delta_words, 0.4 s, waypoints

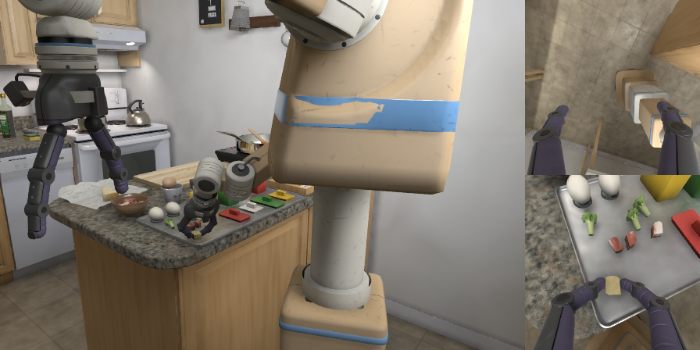R -180 444 998, -24 84 49, 89 0 45, 18, tips 0 -17 146, 0 18 147. L -209 155 436, 0 100 0, 23 0 97, 126, tips 0 75 146, 0 -74 147. Base. Camera 1376, 0 27 96, 100 -1 0

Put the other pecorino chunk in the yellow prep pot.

R up 16 close 17t500509496i500487494 L right 0 tipaway 0 B500500500
